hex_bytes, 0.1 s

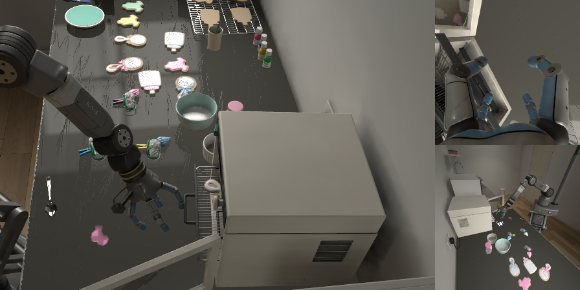R -49 1011 697, 48 84 -25, -20 39 90, 89, tips 0 -51 123, 51 0 123, 0 51 123, -50 0 123. Camera 1102, 6 73 68, 100 -8 0

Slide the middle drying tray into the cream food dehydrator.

7657E38698307E07F84BA800800800800800800800800800800800800
